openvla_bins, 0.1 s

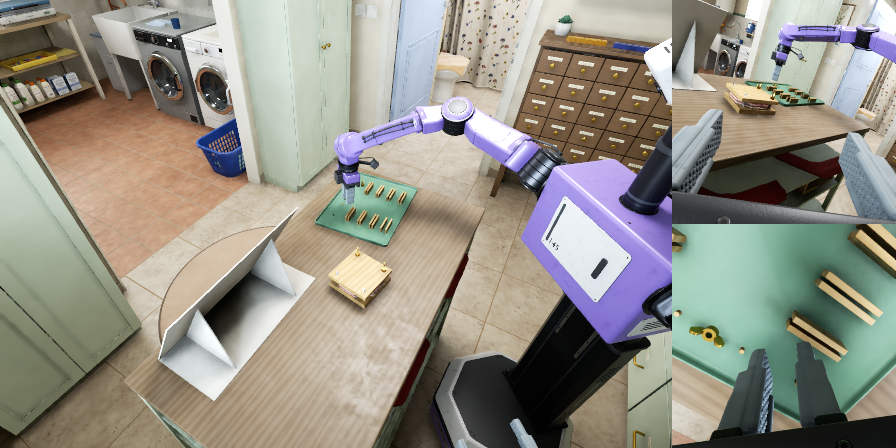R 43 -93 1295, 1 74 67, 32 63 -71, 22. L 269 373 637, -27 -69 67, 95 -28 10, 94. Base. Camera 868, -1 -74 -67

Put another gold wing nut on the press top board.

127 121 139 127 100 102 61 128 128 128 128 128 128 255 128 128 128
